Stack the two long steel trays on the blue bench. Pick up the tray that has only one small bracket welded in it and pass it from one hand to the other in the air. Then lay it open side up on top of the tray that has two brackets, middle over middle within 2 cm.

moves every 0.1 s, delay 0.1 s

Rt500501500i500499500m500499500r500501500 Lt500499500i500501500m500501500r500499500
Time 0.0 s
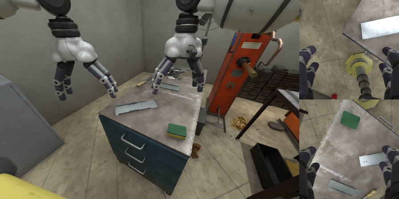C535 R537563367500600500400500491202t529383735i529616735m471616735r471384735e625499291 L427566358500600500600500509202t529617735i529383734m471383734r471617734e337475282

R500501504501501500500t500512500i500488500m500488500r500512500 L500500500500498500500t500488500i500512500m500512500r500488500
R500502511502502500500 L500500500500496500500t500488500i500512500m500512500r500488500e497504503
R501504523505503500500t500510499i500490499m500490499r500510499 L501500501500492500500t500490500i500511500m500511500r500489500e495508507
R502507536508505500500t500506499i500490499m500490499r500510499 L500501501500487500500t500494500i500511500m500511500r500489500e498504505
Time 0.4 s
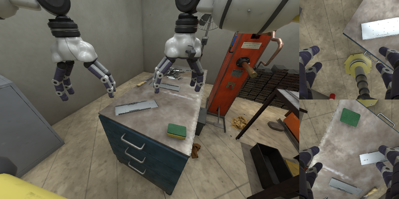C535 R537564372500600504400500494182t529396735i529604735m471604735r471396735e624500292 L427566358500600500599500516182t529604735i529396735m471396735r471604735e336476284

R503509544510507501500t500505500i500489500m500489500r500511500 L501500501500483500500t500495500i500511500m500511500r500489500e498504504
R503509547511507501500t500506500i500488500m500488500r500512500 L502499500500482500500t500495500i500511500m500511500r500489500e496507506
R503510548512507500500t500508500i500488500m500488500r500512500 L501501501500483500500t500493500i500511500m500511500r500489500
R503511548512508499500t500508500i500488500m500488500r500512500 L500501501500483499500t500492500i500511500m500511500r500489500
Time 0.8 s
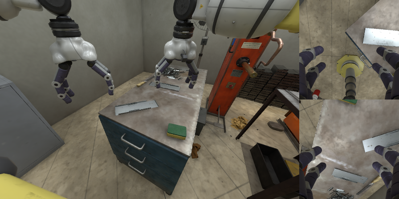C535 R538569396501598518400500506154t529407734i529587734m471587734r471413734e619503296 L428566358500600500589500545157t529594735i529412735m471412735r471588735e336477285

R503511548513508499500t500508500i500488500m500488500r500512500 L501499500500483499500t500492500i500511500m500511500r500489500e500500500
R502513548513507499500t500508500i500488500m500488500r500512500 L501499501500483500500t500491500i500511500m500511500r500489500e497506506
R502514548513507498500t500509500i500495500m500495500r500505500 L501501501499483500500t500491500i500510500m500510500r500490500
R502514548514508498500t500510500i500495500m500495500r500505500 L501500500499483500500t500491500i500505500m500505500r500495500e501499501
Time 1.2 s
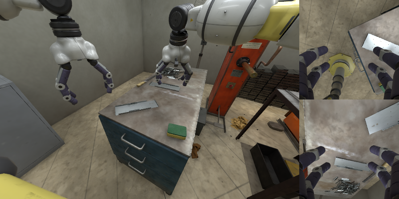C535 R539573415505595530401500516134t529416734i529575734m471575734r471425734e611506300 L428566358500600500576500565134t529584735i529424735m471424735r471576735e336477285

R502514548514508498500t500510500 L501499500500482500500t500491500i500503500m500503500r500497500e497505505
R502516547513507497500t500499500 L501501501500483500500t500501500i500501500m500501500r500499500
R502518547513507497500t500504500i500488500m500488500r500512500 L501502501500483499500t500497500i500511500m500511500r500489500
R502517547514507497500t500504500i500499500m500499500r500501500 L501499501500483499500t500495500i500501500m500501500r500499500e501498499
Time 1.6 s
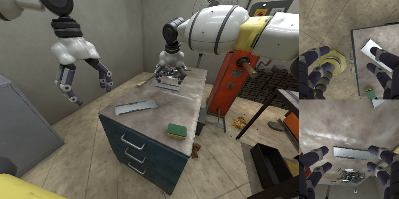C535 R541581439514588545404500529118t529424734i529567734m471567734r471433734e600513305 L429566359500600500551500586121t529578735i529432735m471432735r471568735e337476285

R501517546514507496500t500504500i500499500m500499500r500501500 L501499500500483500500t500496500i500501500m500501500r500499500e496506506
R501520548513507495500t500502500i500505500m500505500r500495500 L501501501500482500500t500497500i500495500m500495500r500505500e497505505
R501520544512507496500i500503500m500503500r500497500 L501501501500483500500
R501516538512506496500 L501499501500483500500e502497498
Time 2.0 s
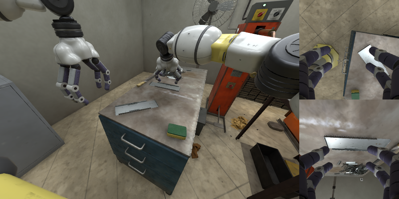C535 R542589457523581554408500538118t529427734i529571734m471571734r471429734e585523311 L429566359500600500529500596120t529574735i529428735m471428735r471572735e337477286

R501511528510504496500 L501499500500483500500e497505504
R499509518507503497500 L501501501500483499500
R500503510 L501501500500484499500e501499499
R500500504 L501499499500486500500e500500501
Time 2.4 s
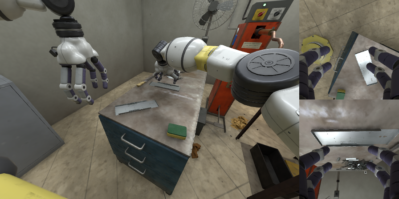C535 R542592466529575559410500543119t529427734i529572734m471572734r471428734e576530313 L430566359500600500499500600120t529573735i529427735m471427735r471573735e337477287

L500500501500489500500e497505505
L501500501500493500500e496508506
L500500500500497500500
hold
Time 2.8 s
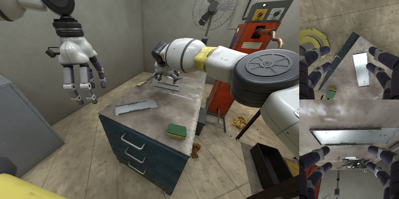C535 R542592466529575560410500543119t529427734i529572734m471572734r471428734e577530313 L430566359500600500489500599120t529573735i529427735m471427735r471573735e336479288

hold
hold
hold
hold
R500507501
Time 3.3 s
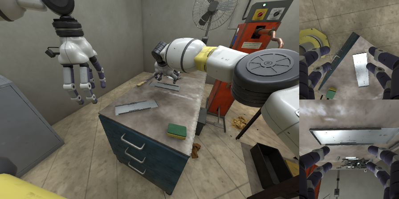C535 R542592466528575560410500543119t529427734i529572734m471572734r471428734e577530313 L430566360500600500490500599120t529573735i529427735m471427735r471573735e336479288

R500515501
R500522502
R501523502501500499500
R500520501
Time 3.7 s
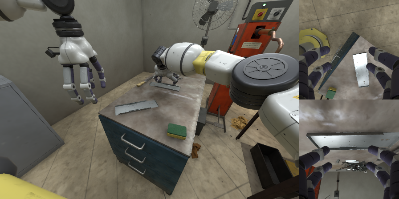C535 R542600467529574560410500543119t529427734i529572734m471572734r471428734e577533314 L430566360500600500490500599120t529573735i529427735m471427735r471573735e336479288

R500517500
R500511500
R500506499
R499503494
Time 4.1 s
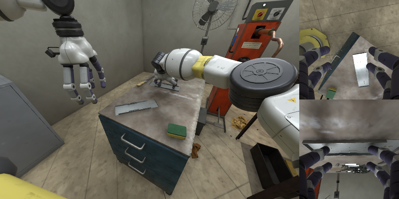C535 R542605467529574561410500543119t529427734i529572734m471572734r471428734e578535315 L430566360500600500490500599120t529573735i529427735m471427735r471573735e336479288

R497503488
R495503477499500500500
R493503469e518476493
R493503469e516482495 L501500500
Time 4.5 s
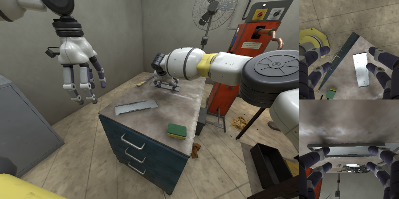C535 R540606456529573562410499543119t529428734i529572734m471572734r471428734e586527312 L430566360500600500490500599120t529573735i529427735m471427735r471573735e336479288

R493504473e524508502
R494504475497500500500e535540509
R494504471e537560512
R494504468e530561509 Le501499500
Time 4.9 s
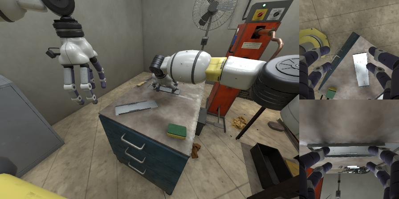C535 R537606446528574561410499543119t529428734i529572734m471572734r471428734e600539315 L430566360500600500490500599120t529573735i529427735m471427735r471573735e336479288

R494504466i500500501e520555506
R494503467e512548504
R495503474e505535502
R497503482e501524501
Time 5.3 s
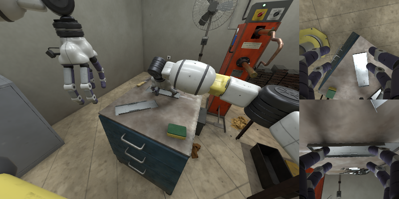C535 R534605432527574561409499542119t529428734i529573735m471572734r471428734e609559316 L430566360500600500490500599120t529573735i529427735m471427735r471573735e336479288

R499497492e496514501
R500489498499501499500t501500501e495505501
R502481503498498500500
R505477504497494500500t500501500i500500499
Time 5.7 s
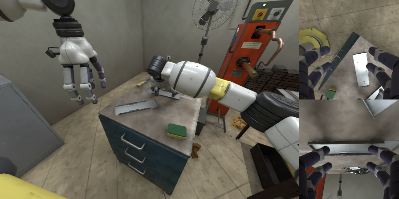C535 R534601430527575561409500541119t530428735i529573735m471572734r471428734e609561316 L430566359500600500490500599120t529573735i529427735m471427735r471573735e336479288

R507482503495489501500t499500499
R507490502493486502500
R507494502493484503500
R507494501493484503500
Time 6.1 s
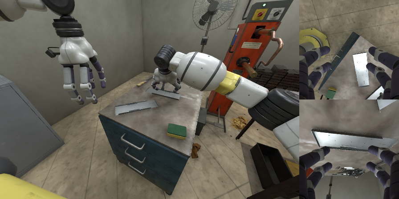C535 R537595431512582557402501519119t529428734i529573734m471572734r471428734e616559314 L430566360500600500490500599120t529573735i529427735m471427735r471573735e336479288

R508495501493484502500
R508497501493484501500
R509499500492484501500
R509500500492484500500e509492496
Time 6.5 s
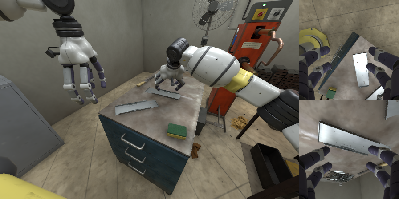C535 R540595431497588547400500494119t529428734i529573734m471572734r471428734e621558313 L430566360500600500490500599120t529573735i529427735m471427735r471573735e336479288

R508500500493484500500e505492498
R507499499493485499500e499494500
R508502499493485498500
R507502500493485498500
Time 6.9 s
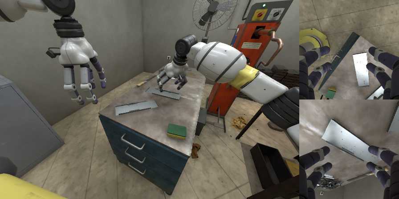C535 R543595430489593536405500469119t529428734i529573734m471572734r471428734e622556312 L430566360500600500490500599120t529573735i529427735m471427735r471573735e336479288

R506501499493485498500
R506502499493485497500
R506502499494485496500
R506502499494485495500
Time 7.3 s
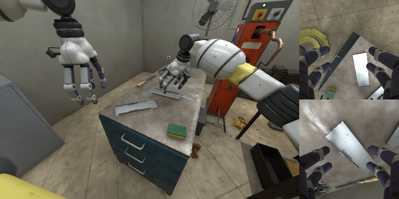C535 R545596429485596524414499449119t529428734i529573734m471572734r471428734e616553314 L430566360500600500490500599120t529573735i529427735m471427735r471573735e336479288

R506501499494485494500
R505502499495485494500
R506503499495485494500
R506503499495485493500
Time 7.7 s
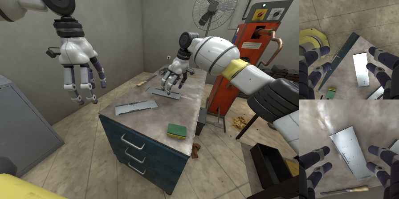C535 R548597428487599511430499429119t529428734i529573734m471572734r471428734e605549316 L430566360500600500490500599120t529573735i529427735m471427735r471573735e336478288

R505502498496485492500
R504502498497485492500
R504502499497486492500
R503502499497488493500
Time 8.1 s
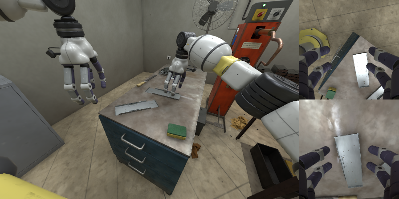C535 R550598426495600501451499413119t529428734i529573734m471572734r471428734e591544316 L430566360500600500490500599120t529573735i529427735m471427735r471573735e336478288

R502502499498492494500
R502501499500495495500
R501500500
hold
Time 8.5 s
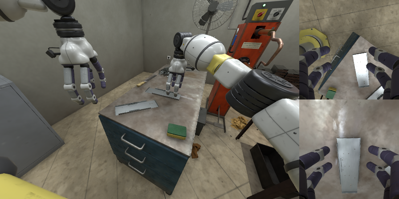C535 R551599426500600500457500410119t529428734i529573734m471572734r471428734e585543316 L430566360500600500490500599120t529573735i529427735m471427735r471573735e336479288

hold
R498507501
R497514501
R497521501499500500500
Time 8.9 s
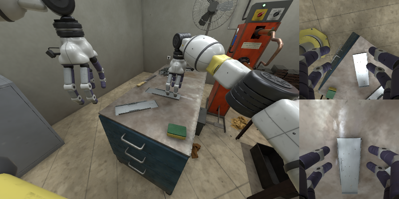C535 R551602426500600500457501410119t529428734i529573734m471572734r471428734e586545317 L430566360500600500490500599120t529573735i529427735m471427735r471573735e336479288

R498523502
R498520501
R500516501
R500510500
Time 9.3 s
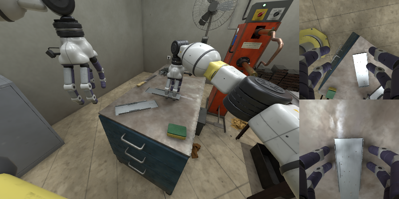C535 R550610427501600500457500410119t529428734i529573734m471572734r471428734e586549317 L430566360500600500490500599120t529573735i529427735m471427735r471573735e336479288

R500507500
hold
hold
R500505500t500512500i500487500m500487500r500512500
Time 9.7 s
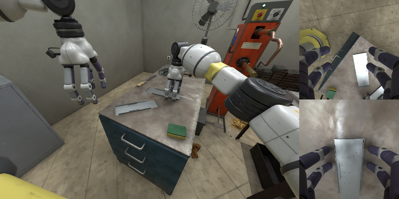C535 R550611427500600500457500410119t529428734i529573734m471572734r471428734e587550318 L430566360500600500490500599120t529573735i529427735m471427735r471573735e336479288

R500503500
R500502500t500512500i500488500m500488500r500512500
Rt500512500i500488500m500488500r500512500
Rt500511500i500488500m500488500r500512500
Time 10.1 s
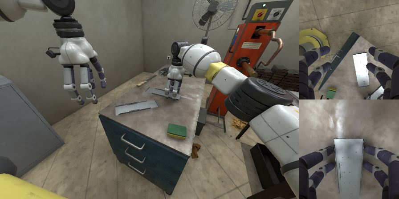C535 R550611427500600500457500410090t529443734i529559734m471559734r471440734e587550317 L430566360500600500490500599120t529573735i529427735m471427735r471573735e336479288

Rt500498500i500488500m500488500r500512500
Rt500503499i500495500m500495500r500504500
Rt500513498i500484498m500484498r500516498
Rt500523495i500474494m500473494r500528494
Rt500525495i500468493m500468493r500533493
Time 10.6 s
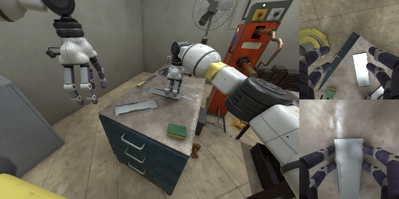C535 R550610427500600500457500410085t529446734i529556734m471555734r471445734e587550317 L430566360500600500490500599120t529573735i529427735m471427735r471573735e336479288

hold
Rt500523495r500531493
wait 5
R500501500
R500498500
R500496501
R500495500
R500499500t500515497i500475494m500474494r500527494
